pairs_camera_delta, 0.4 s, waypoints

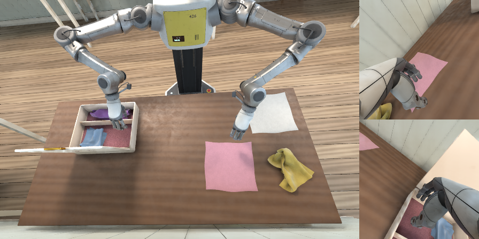R -295 6 961, 9 43 90, 1 90 -44, 54, tips 13 16 134, 25 86 135, 7 86 135, -11 86 132. L 297 57 946, 9 44 89, 41 -83 37, 53, tips 13 -16 134, 25 -85 135, 7 -85 136, -11 -86 131. Base. Camera 999, -9 -44 -89

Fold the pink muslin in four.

R: position x=+138 y=+36 z=-24 grip=+1 thumb thumb_x=+0 thumb_y=+0 thumb_z=+0 index index_x=+0 index_y=+0 index_z=+0 middle middle_x=+0 middle_y=-1 middle_z=+0 ring ring_x=+0 ring_y=+0 ring_z=+0 | L: position x=+25 y=+44 z=-22 rotation rx=-0.4 ry=-2.8 rz=-5.5 grip=+1 thumb thumb_x=+0 thumb_y=+0 thumb_z=+0 index index_x=+0 index_y=+0 index_z=+0 middle middle_x=+0 middle_y=+0 middle_z=+0 ring ring_x=+0 ring_y=+0 ring_z=+0 | base forward=+0 left=+0 turn_left=+0.0
